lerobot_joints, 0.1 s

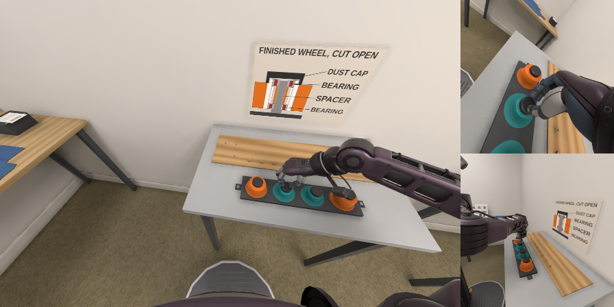R joints 70 77 -78 127 93 -50 -20, 384 -183 927, 1 1 -100, 42 91 1, 14, tips 13 26 105, 20 52 105, 6 53 105, -8 34 55, -18 33 50. Torso joints 643. Base. Camera 128 -2 1362, 66 1 -75, 1 -100 0
{"j1.pos": 69.7, "j2.pos": 76.8, "j3.pos": -78.3, "j4.pos": 126.7, "j5.pos": 93.4, "j6.pos": -50.3, "j7.pos": -20.1, "grip.pos": 18, "thumb_x.pos": 12.6, "thumb_y.pos": 25.8, "thumb_z.pos": 104.6, "index_x.pos": 20.3, "index_y.pos": 52.3, "index_z.pos": 105.2, "middle_x.pos": 5.8, "middle_y.pos": 53.4, "middle_z.pos": 105.2, "ring_x.pos": -8.1, "ring_y.pos": 33.8, "ring_z.pos": 55.2, "little_x.pos": -17.8, "little_y.pos": 32.7, "little_z.pos": 50.0, "t1.pos": 643.0, "forward.pos": 0.0, "left.pos": 0.0, "turn_left.pos": 0.0}

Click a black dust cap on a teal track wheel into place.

{"j1.pos": 69.3, "j2.pos": 76.8, "j3.pos": -78.5, "j4.pos": 126.4, "j5.pos": 93.3, "j6.pos": -50.5, "j7.pos": -20.4, "grip.pos": 18, "thumb_x.pos": 12.8, "thumb_y.pos": 25.6, "thumb_z.pos": 105.0, "index_x.pos": 20.1, "index_y.pos": 53.1, "index_z.pos": 106.0, "middle_x.pos": 5.8, "middle_y.pos": 54.0, "middle_z.pos": 105.8, "ring_x.pos": -8.2, "ring_y.pos": 33.9, "ring_z.pos": 55.1, "little_x.pos": -17.5, "little_y.pos": 32.9, "little_z.pos": 50.0, "t1.pos": 643.0, "forward.pos": -0.1, "left.pos": -0.1, "turn_left.pos": 0.0}
